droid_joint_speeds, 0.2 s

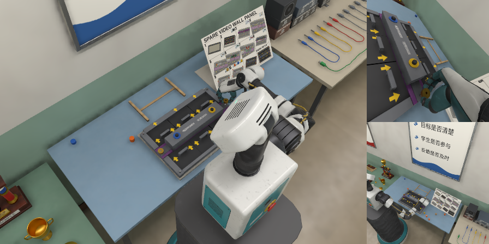R joints 4 48 86 72 -63 -43, 434 -452 75, 0 0 -100, 82 57 0, 18, tips 15 28 124, 23 61 125, 6 61 125, -10 43 56, -22 42 51. Torso joints 437. Base. Camera -202 369 1367, 43 -37 -82, -66 -75 -1

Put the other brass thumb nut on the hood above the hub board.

[0.03, -0.04, -0.06, -0.02, 0.00, -0.05, 0.96, 0.000, 0.000, 0.000, 0.000, 0.000, 0.000, 0.000, 0.000, 0.000, 0.000, 0.000, 0.000, 0.000, 0.000, 0.000, 0.000, 0.000, 0.000, 0.00]
